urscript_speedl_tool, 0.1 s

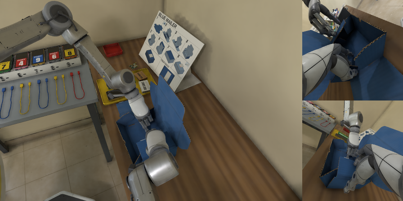R -4 702 399, -5 96 26, -5 -26 96, 88, tips 9 -10 133, 24 111 135, 6 77 134, -11 77 131. L -34 774 575, 26 95 16, -44 -3 90, 27, tips 16 -35 133, 28 -109 136, 6 -49 123, -11 -44 121. Base. Camera 795, 0 74 68, 100 1 0

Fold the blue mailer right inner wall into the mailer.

speedl(in_tool([0.093, -0.039, -0.003, -0.46, -0.03, 0.35]), a=5) # right
rq_move(38) # right
set_thumb([0.000, 0.000, 0.000]) # right
set_index([0.000, 0.000, 0.000]) # right
set_middle([0.000, 0.000, 0.000]) # right
set_ring([0.000, 0.000, 0.000]) # right
speedl(in_tool([0.000, 0.000, 0.000, 0.00, 0.00, 0.00]), a=5) # left
rq_move(224) # left
set_thumb([0.000, 0.000, 0.000]) # left
set_index([0.000, 0.000, 0.000]) # left
set_middle([0.000, 0.000, 0.000]) # left
set_ring([0.000, 0.000, 0.000]) # left
set_base([0.000, 0.000, 0.00])
